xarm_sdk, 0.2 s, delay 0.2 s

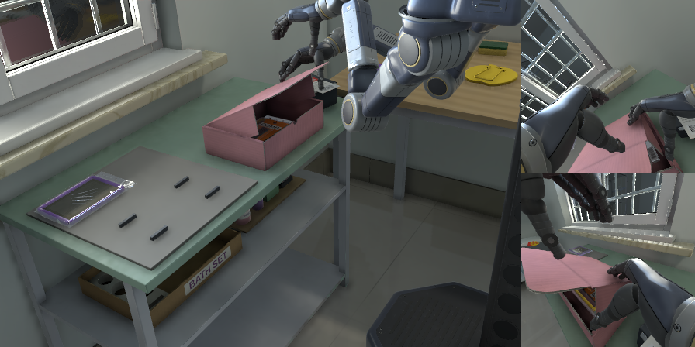R 556 -80 142, -13 72 -68, 88 41 26, 96, tips 15 -11 123, 21 100 126, 4 104 126, -12 104 121, -28 103 103. L 550 -50 265, 34 0 -94, -94 0 -34, 90, tips 15 5 125, 21 -100 126, 4 -100 126, -13 -100 122, -28 -99 105. Base. Camera -271 1224 747, 53 -68 -51, -82 -57 -7
right.set_servo_cartesian([555.7, -79.6, 141.9, 159.1, -43.1, 129.6])
right.set_gripper_position(850)
right.move_thumb(14.8, -10.8, 123.5)
right.move_index(21.1, 100.4, 125.9)
right.move_middle(4.4, 104.4, 125.5)
right.move_ring(-12.4, 103.7, 121.4)
right.move_little(-28.2, 103.5, 102.8)
left.set_servo_cartesian([549.8, -50.3, 264.8, -159.9, 0.0, -89.8])
left.set_gripper_position(798)
left.move_thumb(15.4, 5.5, 124.6)
left.move_index(21.1, -99.6, 125.6)
left.move_middle(4.4, -99.6, 125.6)
left.move_ring(-12.7, -100.2, 121.7)
left.move_little(-27.5, -99.3, 104.6)
base.move(0.0, 0.0, 0.0)

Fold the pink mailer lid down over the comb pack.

right.set_servo_cartesian([571.1, -96.9, 141.1, 167.1, -42.9, 122.8])
right.move_thumb(14.9, -11.3, 123.6)
right.move_index(21.1, 105.9, 124.8)
right.move_middle(4.4, 106.4, 125.5)
right.move_ring(-12.8, 102.5, 123.6)
right.move_little(-28.1, 104.5, 101.8)
left.set_servo_cartesian([520.7, -48.6, 227.0, -159.3, 0.3, -90.3])
left.set_gripper_position(799)
left.move_thumb(15.4, 6.2, 124.3)
left.move_index(21.1, -99.6, 125.7)
left.move_middle(4.5, -100.2, 125.7)
left.move_ring(-12.9, -99.8, 121.7)
left.move_little(-27.5, -99.4, 104.6)
base.move(0.1, 0.1, 0.0)
